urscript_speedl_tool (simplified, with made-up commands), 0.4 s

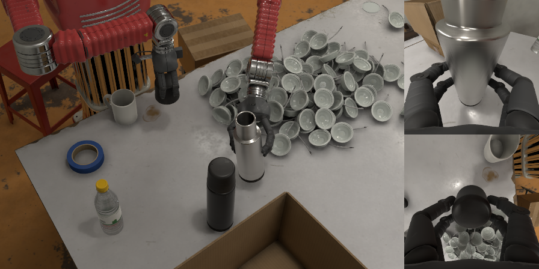R -118 1193 1163, 0 100 0, -24 0 97, 56, tips 19 -36 146, 18 36 146, -18 36 146, -18 -36 146. L 121 1250 964, -15 43 -89, -97 12 22, 65, tips 18 40 146, 18 -42 146, -18 -41 146, -18 40 146. Camera 1402, -1 78 63, 100 1 0

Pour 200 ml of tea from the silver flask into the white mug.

right: speedl(in_tool([0.212, -0.055, -0.107, 0.00, 0.00, 0.85]), a=5)
right: rq_move(172)
right: set_thumb([0.000, 0.000, 0.000])
right: set_index([0.000, 0.000, 0.000])
right: set_middle([0.000, 0.000, 0.000])
right: set_ring([0.000, 0.000, 0.000])
left: speedl(in_tool([0.007, 0.121, -0.040, -0.18, -0.18, 0.59]), a=5)
left: rq_move(152)
left: set_thumb([0.000, 0.000, 0.000])
left: set_index([0.000, 0.000, 0.000])
left: set_middle([0.000, 0.000, 0.000])
left: set_ring([0.000, 0.000, 0.000])
